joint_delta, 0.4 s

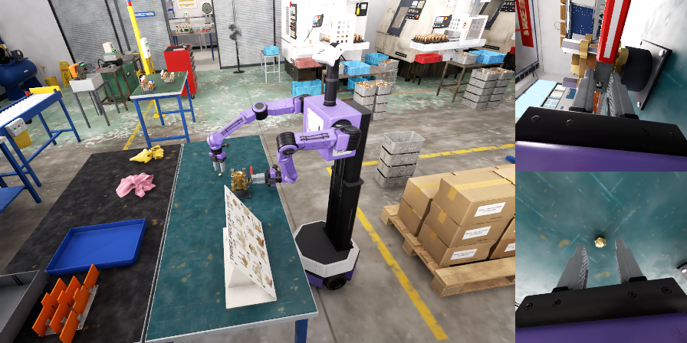R joints 88 18 65 42 -47 -85 0, 659 -218 54, 0 0 -100, -73 69 0, 40. L joints 95 -7 28 109 -47 129 16, 489 13 91, 98 -19 0, 0 0 -100, 22. Torso joints 819. Base. Camera 734 1254 982, -18 -81 -55, -97 25 -6

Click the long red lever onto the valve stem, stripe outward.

R493491503479504495491500 L493514510477513459513478
